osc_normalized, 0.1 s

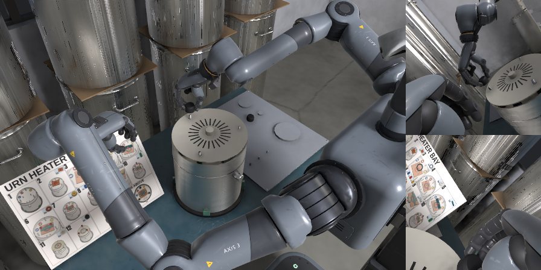R 571 112 321, -1 -1 -100, 87 48 -1, 23, tips 16 26 123, 25 64 125, 6 66 124, -14 43 56. L 523 368 372, 10 -33 -94, -26 90 -35, 20, tips 17 -29 123, 25 -65 125, 6 -65 124, -14 -66 121. Base. Camera -51 624 991, 52 -48 -70, -67 -74 0

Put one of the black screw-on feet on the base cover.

[0.000, 0.000, 0.000, 0.000, 0.000, 0.000, 0.83, 0.000, 0.000, 0.000, 0.000, 0.000, 0.000, 0.000, 0.000, 0.000, 0.000, 0.000, 0.000, 0.000, 0.000, 0.000, 0.000, 0.000, 0.000, 0.58, 0.000, 0.000, 0.000, 0.000, 0.000, 0.000, 0.000, 0.000, 0.000, 0.000, 0.000, 0.000, 0.000, 0.000, 0.000]
